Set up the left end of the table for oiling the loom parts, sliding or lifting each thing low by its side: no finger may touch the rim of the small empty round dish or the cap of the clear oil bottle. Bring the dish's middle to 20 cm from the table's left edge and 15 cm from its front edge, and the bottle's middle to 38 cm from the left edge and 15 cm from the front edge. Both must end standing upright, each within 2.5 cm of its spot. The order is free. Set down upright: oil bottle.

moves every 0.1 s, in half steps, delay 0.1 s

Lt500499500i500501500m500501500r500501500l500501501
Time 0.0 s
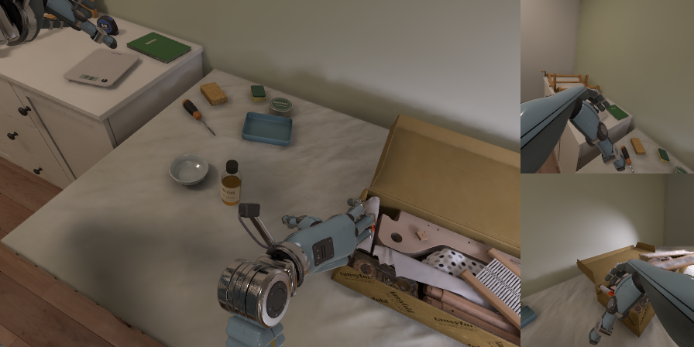C548 R540613327489566574597490523108t516523626i525655627m507655627r489656622l472656603e511636225 L431559386562562548557506418108t516477626i525345627m507345627r489344622l472344603e356563338

L504508499498502501500t500492502i500512500m500512500r500512500l500508503
L513518501497506499500t500490502i500512500l500509503
L525536505494512502500t500489500i500512500m500512500r500512500l500511501
L538552506491518504500t500489499i500512500m500512500r500512500l500511499
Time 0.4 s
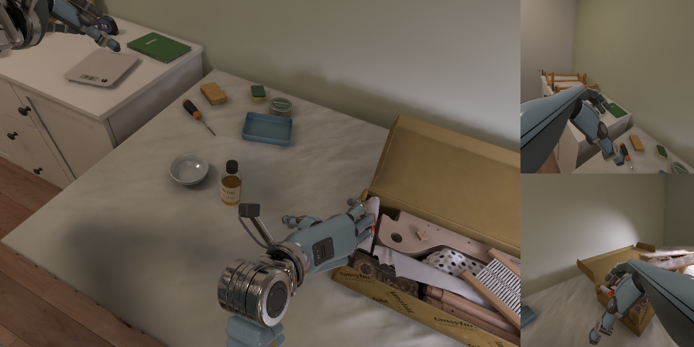C548 R540613327489566574597490523108t516523626i525655627m507655627r489656622l472656603e511636225 L433562386564563545554505416097t516469628i525356627m506356627r489355622l472353607e356564338

L546562508488524503500t500489499i500512500m500512500r500512500l500511499
L547570510485528503500i500512500m500512500r500512500l500510499
L547568510485532503500t500493499i500505500m500505500r500505500l500505500e490524488
L544564509485532503500t500495500i500504500m500504500r500504500l500503500e491518489
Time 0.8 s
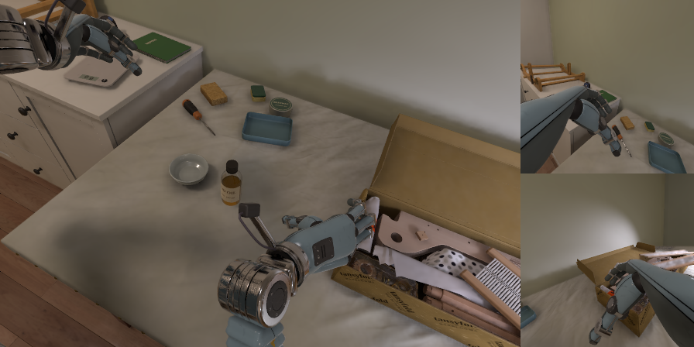C548 R540613327489566574597490523108t516523626i525655627m507655627r489656622l472656603e511636226 L442575387568568528540498408073t516458628i525369627m506369627r489368622l473366606e357571337

L544562509483532504500t500495500e496518493
L543562510483532504500t500495500
L543558510483532504500t500499500i500501500
L542558508483530504500t500497500i500503500m500502500
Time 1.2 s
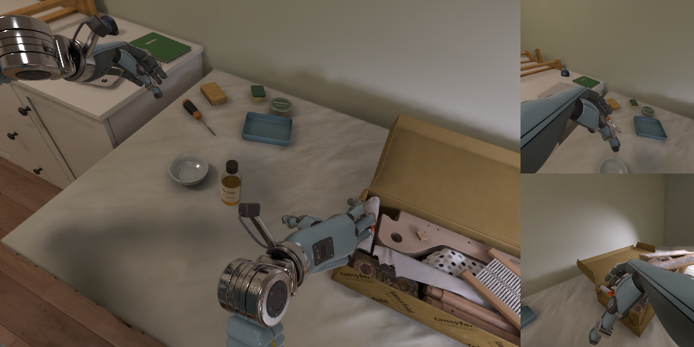C548 R540613327489566574597490523108t516523626i525655627m507655627r489656622l472656603e511636226 L453591388569572500514486402062t516451628i525373627m506372627r489372622l473369606e356575336

L543558510483530504500t500498500i500500501m500501500
L543560510485532503500i500499500m500499500
L544560509485532503500m500499500
L544560509483530504500
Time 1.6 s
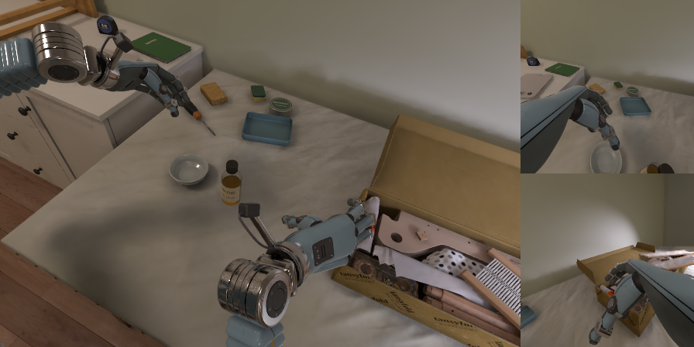C548 R540613327489566574597490523108t516523626i525655627m507655627r489656622l472656603e511636225 L461602389565573477494475403059t516449628i525373628m506373627r489372622l473369606e360580337

L547562510483530504500
L550566510485530503500
L549566509488528503500
L546562508488526503500
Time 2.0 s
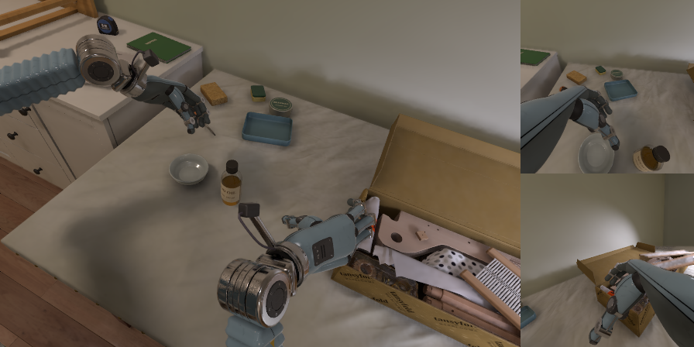C548 R540613327490567574597490523108t516523626i525655627m507655627r489656622l472656603e511636226 L472618390554569452471461412060t516449628i525373627m506373627r489372622l473369606e370586341

L540554507489520502500
L535546506492514503500
L527534504497510502500
L518524502498508501500
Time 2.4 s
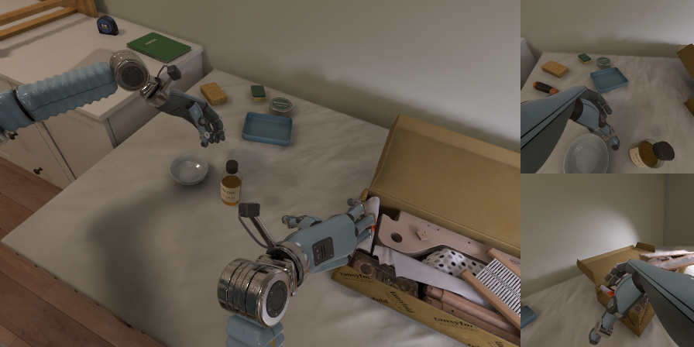C548 R540613327489567574597490523108t516523626i525655627m507655627r489656622l472656603e511636226 L480629391544566439459454421060t516449628i525373627m506373627r489372622l473369606e382590344

L510514501
hold
hold
hold
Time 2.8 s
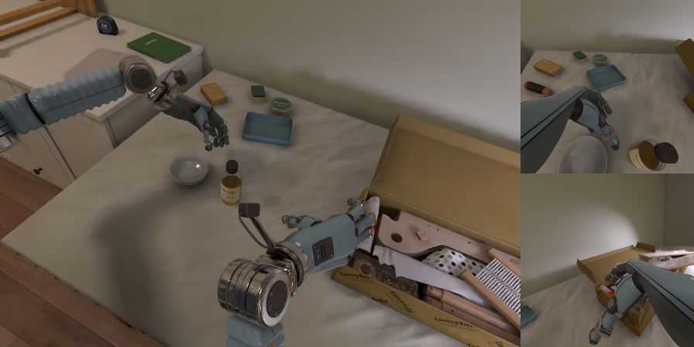C548 R540613327489566574597490523108t516523626i525655627m507655627r489656622l472656603e511636226 L482632391542566438457454422060t516449628i525373627m506373627r489372622l473369606e386592344

L500500500
L500504500
L499516498
L496532498500498500500
L493544497
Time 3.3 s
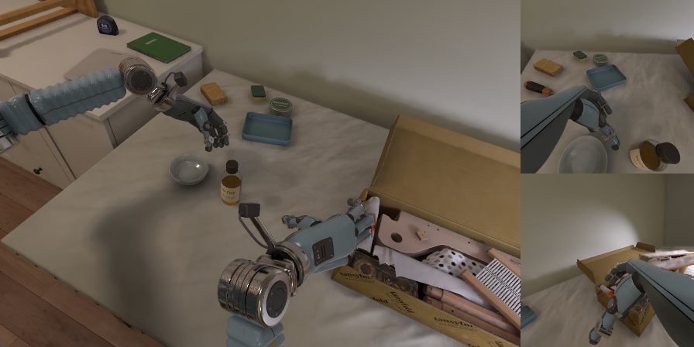C548 R540613327489566574597490523108t516523626i525655627m507655627r489656622l472656603e511636226 L482633392542566438457454422060t516449628i525373627m506373627r489372622l473369606e386592344

L493550497
L492544496
L490536492
L483524482e477506491
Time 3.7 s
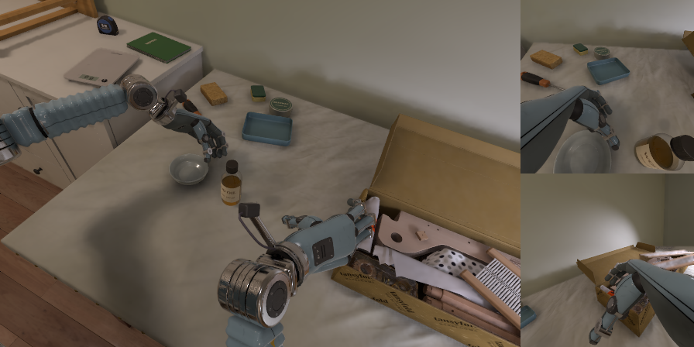C548 R540613327489567574597490523108t516523626i525655627m507655627r489656622l472656603e511636225 L481643391543566438458454422060t516449628i525373627m506373627r489372622l473369606e385597342

L479514476
L475504473
L476500471
L472500466
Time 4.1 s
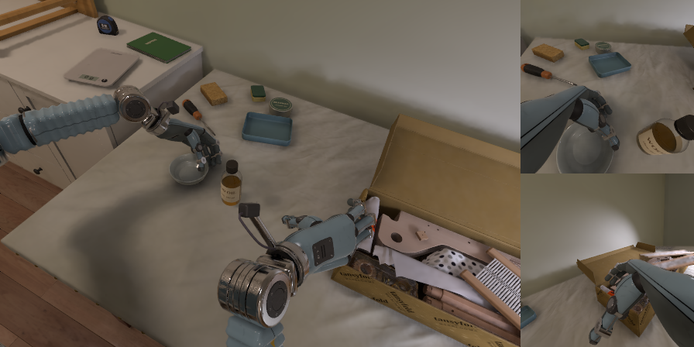C548 R540613327489566574597490523108t516523626i525655627m507655627r489656622l472656603e511636226 L477647386543566438458454422060t516449628i525373627m506373627r489372622l473369606e379598339

L467500462
L459498453
L453498447
L450500442
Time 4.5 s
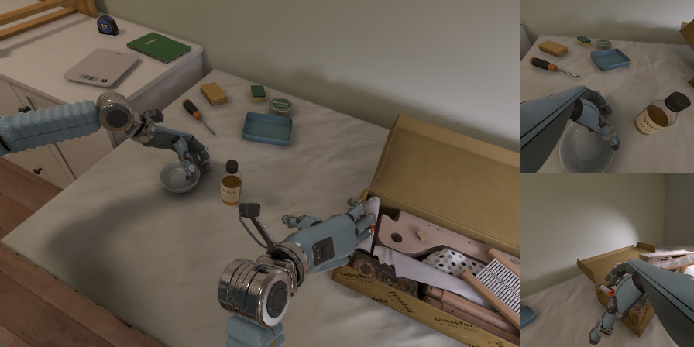C548 R540613327489566574597490523108t516523626i525655627m507655627r489656622l472656603e511636226 L470647378543566439458454421060t516449628i525373627m506373627r489372622l473369606e369598335

L451500441
L451500441
L451500444
L450500442
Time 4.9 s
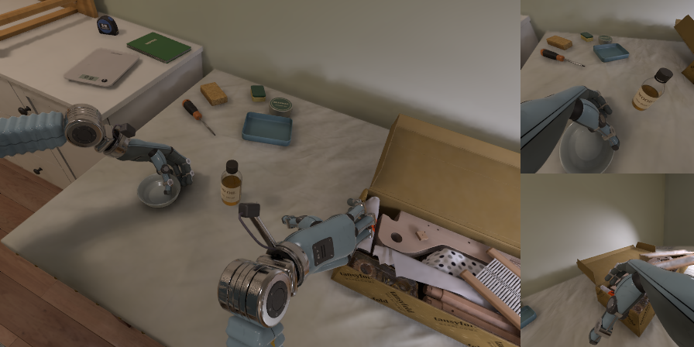C548 R540613327489566574597490523108t516523626i525655627m507655627r489656622l472656603e511636226 L459647365543566439459454421060t516449628i525373627m506373627r489372622l473369606e356595327

L451500441
L453500443
L454500444e455456468
L458500451
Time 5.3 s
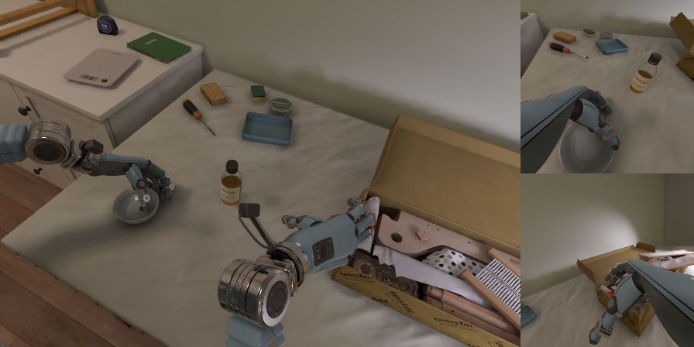C548 R540613327489566574597490523108t516523626i525655627m507655627r489656622l472656603e511636225 L448647353543566439458454421060t516449628i525373627m506373627r489372622l473369606e344589319

L466500460
L476500471498500501500
L484500479
L492500491
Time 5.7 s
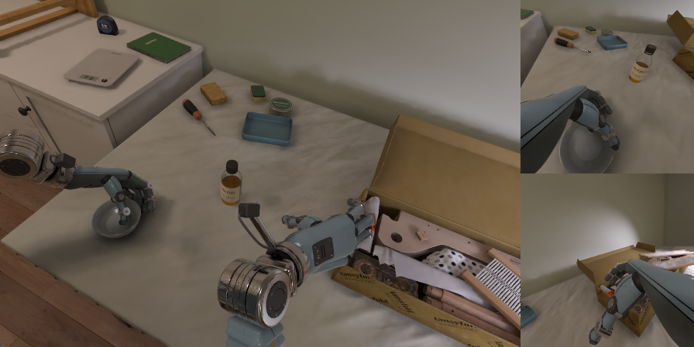C548 R540613327489566574597490523108t516523626i525655627m507655627r489656622l472656603e511636225 L440647344543566439459454421060t516449628i525373627m506373627r489372622l473369606e337581313

L498500497
hold
hold
R490506507500496500500t500505500i500495500m500495500r500495500l500497502 L509494511
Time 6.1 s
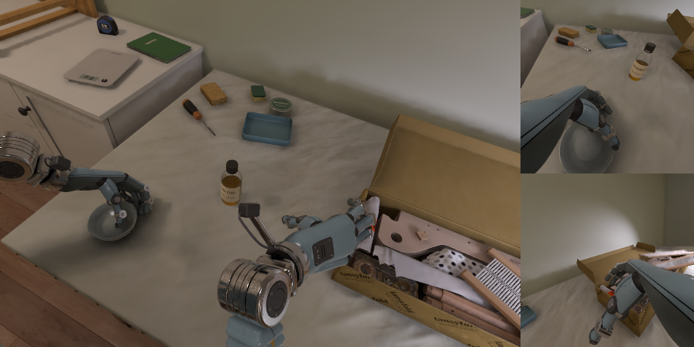C548 R540613327489566574597490523108t516523626i525655627m507655627r489656622l472656603e511636225 L439647342543566438459454422060t516449628i525373627m506373627r489372622l473369606e336580312

R479514516500490500500 L517488522
R469524525500484500500t500505500i500495500m500495500r500495500l500497502 L524476529
R460530531500476500500t500504501i500495500m500495500r500495500l500496501 L525458531
R457534536501470502500t500504502i500495500m500495500r500495500e517494479 L517432525
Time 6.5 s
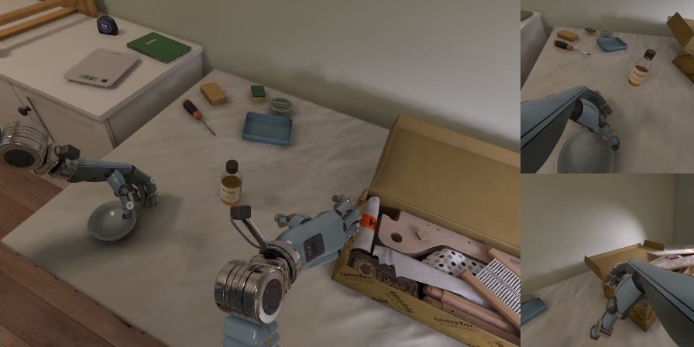C548 R534617331483567573594490532105t516528626i525649627m506650627r489650622l472652605e510636224 L443643347543566438459453422060t516449628i525373627m506373627r489372622l473369606e338581315

R455534537503466501500i500499500m500500501e526490481 L503412522
R455534537503466501500t500506501i500496501m500498500e528488484 L477416530
R457532536500466500500t500501501i500499500m500499500 L451432542
R457528533500470500500t500501500m500500499 L441452549
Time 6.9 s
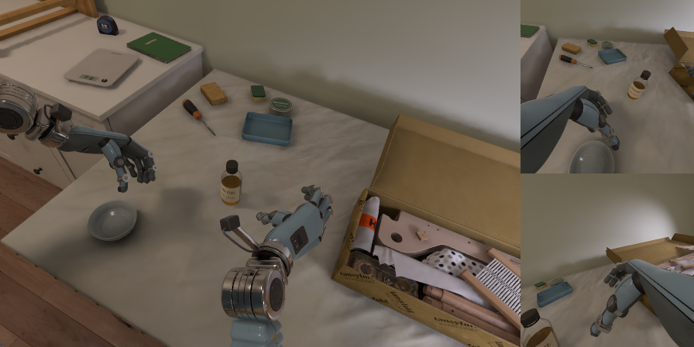C548 R524625339465566567584490554096t516533628i525645628m506647628r489646622l472649606e514634221 L441626354543566438459454422060t516449628i525373627m506373627r489372622l473369606e338570319

R460526531501474502500t500498500m500499500 L443470545
R466524528501478502500t500501499 L450480538
R471522524500482500500t500501499m500499500 L458484530
R477516520500488500500 L469490523
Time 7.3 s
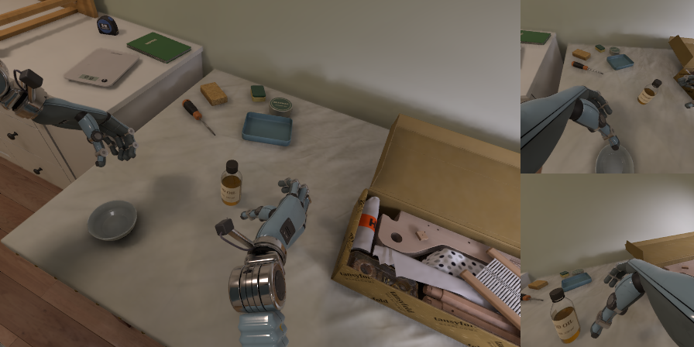C548 R515630346453566559572490568097t516532628i525645627m506645627r489646622l472649606e519632222 L429619363543566438458454422060t516449628i525373627m506373627r489372622l473369606e335559315

R484510513500494500500t500500499 L480494513
R492504506 L490496507
R498502501500498500500 L497498502500500500500
hold
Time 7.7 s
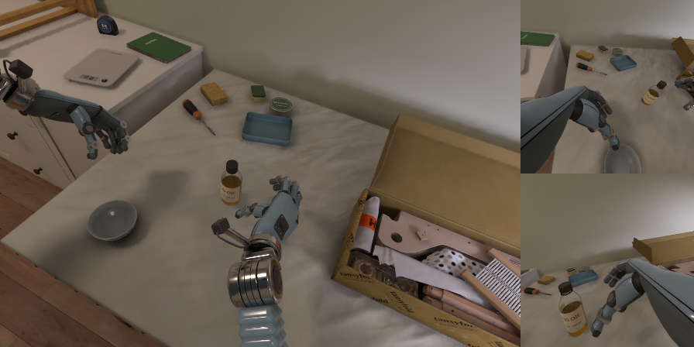C548 R511632348451566557569490572096t516532627i525645627m506645627r489646622l472649606e520632223 L425618365543566438458454422060t516449628i525373627m506373627r489372622l473369606e334558314

hold
R491508508t500505500i500495500m500495500r500495500l500495500
R479520519
R466532532i500495500m500495500r500495500l500495500e467516527
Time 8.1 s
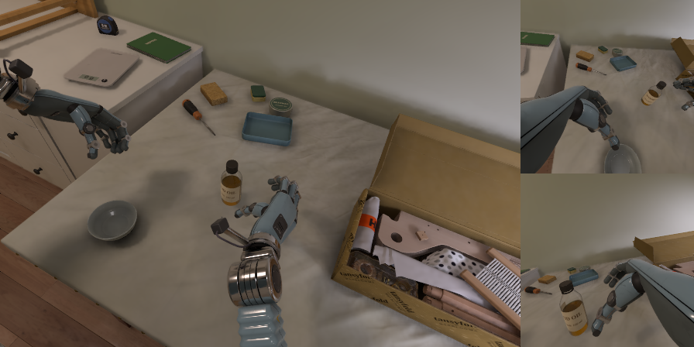C548 R510634349450566557569490572092t516535627i525642627m506643627r489643622l472646606e519632224 L426618365543566438458454422060t516449628i525373627m506373627r489372622l473369606e334558314

R458540542i500495500m500495500r500495500l500495500e458518535
R456538546t500505500i500495500m500495500r500495500l500495500e453516538
R455532544i500495500m500495500r500495500l500495500e453512538
R461524535t500505500i500495500m500495500r500495500l500496500e462510533
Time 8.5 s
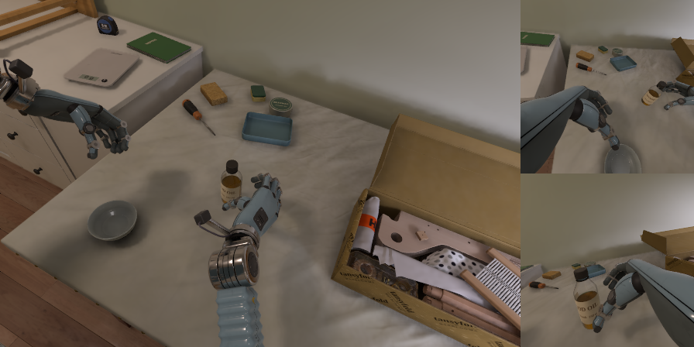C548 R501642358450566557568490572080t516540627i525636627m506637627r489637622l472639606e511635231 L426618366543566438458454422060t516449628i525373627m506373627r489372622l473369606e334558314

R468518528t500505500i500495500m500495500r500495500l500495500e472506526
R478512522t500505500i500495500m500495500r500495500l500496500e484502520
R484508515t500505500i500495500m500495500r500495500l500496500e496500515
Rt499505500i500495500m500495500r500495500l500496500e500500507
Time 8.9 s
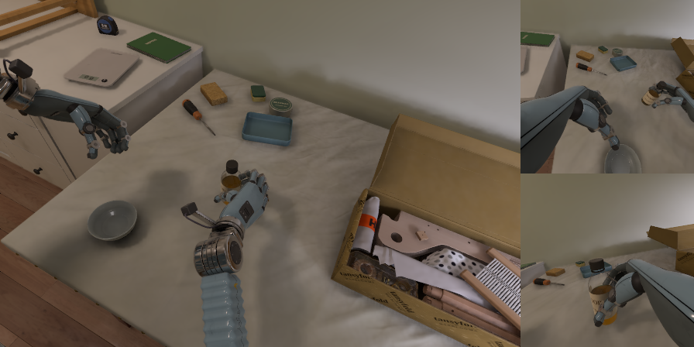C548 R495646364450566557569490572067t517547628i525630627m506630627r489631622l473633607e504637237 L426618366543566438458454422060t516449628i525373627m506373627r489372622l473369606e334558314

R498500501t499505500i500495500m500495500r500495500l500496500
Rt500505500i500501500m500495500r500495500l500496500 L499500498
Rt500505500m500495500r500495500l500496500
Rt500505500m501500500r500495500l500496500
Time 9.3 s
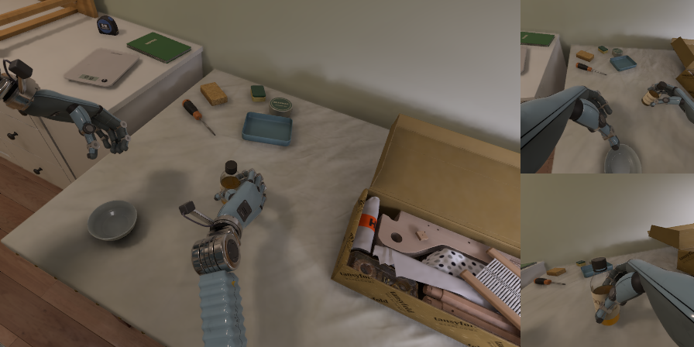C548 R494646365450566557569490572057t516553628i525627627m506625627r489625622l473628606e504637238 L425618365543566438458454422060t516449628i525373627m506373627r489372622l473369606e334558314

Rt500501500i500497500m500499500l500496500
Rt500503500i500494500m500498500
Rt500506500i500492500m500496500
hold
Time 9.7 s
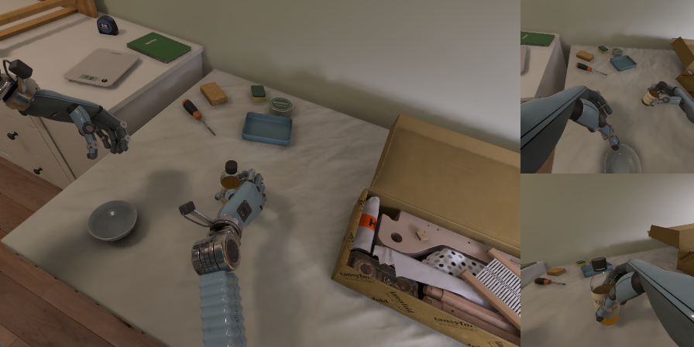C548 R494646365450566557569490572055t516555628i525626627m506625627r489621622l473624606e504637238 L425618365543566438458454422060t516449628i525373627m506373627r489372622l473369606e334558314

Rt500508500i500494500m500495499r500498500l500498500
hold
Ri499493500
R500498500
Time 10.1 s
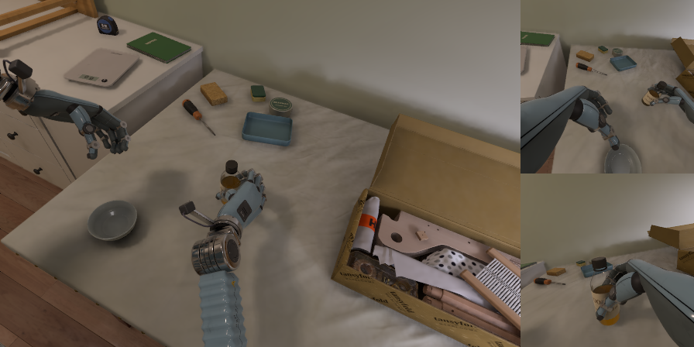C548 R494646365450566557569490572051t516557628i525625627m507624627r489619622l473622606e504637238 L425618365543566438458454422060t516449628i525373627m506373627r489372622l473369606e334558314

R498486497m500495500
R493472490500498500500
R483466471500490500500
R471468449500480500500e544490461
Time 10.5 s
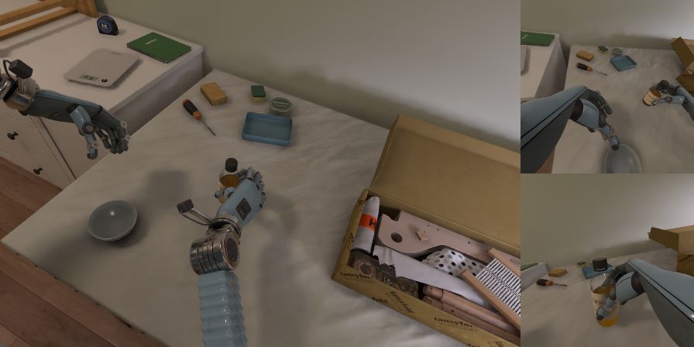C548 R493643363450566556568490573050t515558628i525625628m507623627r489619622l473622606e505637238 L425618366543566438458454422060t516449628i525373627m506373627r489372622l473369606e334558314

R464480435501472502500e560484446
R459494427501466502500e568476440
R457500428500464500500e572470443
R458498429500464500500e573462451
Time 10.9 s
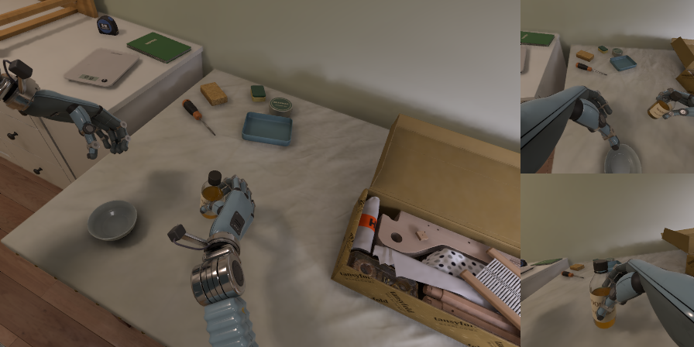C548 R484639349439566544551490586049t515558628i525625628m507622627r489619622l473622606e516634228 L425618366543566438458454422060t516449628i525373627m506373627r489372622l473369606e334559314

R459498431501464502500
R460500433500464500500
R461500434498468501500
R464500438498472501500
